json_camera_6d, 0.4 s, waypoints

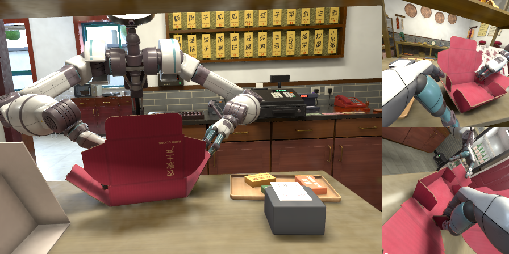R -251 174 859, 16 97 -16, 95 -10 31, 0, tips 16 47 152, 28 64 154, 5 64 152. L 33 93 998, -64 76 -8, -9 3 100, 119, tips 22 14 152, 31 -131 153, 5 -128 154. Base. Camera 386, -4 -98 -19
{"right": {"position": [-0.251, 0.174, 0.859], "rotation": [-0.281, 0.201, 0.938, 0.947, -0.102, 0.305], "gripper": 0.000, "thumb": [0.016, 0.047, 0.152], "index": [0.028, 0.064, 0.154], "middle": [0.005, 0.064, 0.152]}, "left": {"position": [0.033, 0.093, 0.998], "rotation": [-0.762, -0.646, -0.051, -0.093, 0.031, 0.995], "gripper": 0.119, "thumb": [0.022, 0.014, 0.152], "index": [0.031, -0.131, 0.153], "middle": [0.005, -0.128, 0.154]}, "base": [0.000, 0.000, 0.000]}

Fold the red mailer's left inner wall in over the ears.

{"right": {"position": [-0.250, 0.178, 0.860], "rotation": [-0.286, 0.197, 0.938, 0.946, -0.101, 0.309], "gripper": 0.000, "thumb": [0.022, 0.071, 0.143], "index": [0.029, 0.047, 0.147], "middle": [0.006, 0.057, 0.149]}, "left": {"position": [-0.014, 0.085, 0.987], "rotation": [-0.816, -0.573, -0.072, -0.150, 0.091, 0.985], "gripper": 0.118, "thumb": [0.022, 0.014, 0.152], "index": [0.030, -0.128, 0.154], "middle": [0.007, -0.132, 0.154]}, "base": [0.000, 0.000, 0.000]}
